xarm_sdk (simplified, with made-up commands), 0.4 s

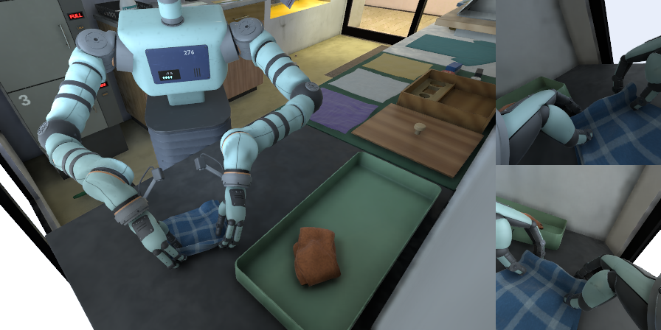R 713 -47 795, 0 45 -89, 98 18 10, 20, tips 13 22 105, 18 54 105, 4 54 105. L 696 45 795, 17 -42 -89, -98 -19 -9, 21, tips 13 -21 104, 18 -56 105, 4 -54 105. Base. Camera 1064 33 1310, -75 15 -65, 21 98 -1
right.set_servo_cartesian([713.1, -46.5, 795.3, 173.9, -25.9, 103.4])
right.set_gripper_position(208)
right.move_thumb(13.2, 21.9, 104.7)
right.move_index(17.7, 54.2, 105.3)
right.move_middle(3.5, 54.2, 105.1)
left.set_servo_cartesian([695.8, 45.0, 795.0, -174.0, -26.1, -81.9])
left.set_gripper_position(223)
left.move_thumb(13.0, -21.4, 104.1)
left.move_index(17.6, -56.2, 105.0)
left.move_middle(3.6, -54.2, 105.1)
base.move(0.0, 0.0, 0.0)

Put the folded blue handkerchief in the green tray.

right.set_servo_cartesian([709.0, -47.4, 795.1, 172.5, -25.8, 103.9])
right.set_gripper_position(51)
right.move_thumb(12.4, 29.8, 104.7)
right.move_index(17.8, 46.2, 105.4)
right.move_middle(3.5, 46.2, 105.2)
left.set_servo_cartesian([692.5, 44.6, 795.3, -172.7, -26.0, -82.4])
left.set_gripper_position(107)
left.move_thumb(12.2, -26.4, 104.2)
left.move_index(17.6, -49.8, 105.0)
left.move_middle(3.6, -46.4, 105.1)
base.move(-0.1, 0.1, 0.0)
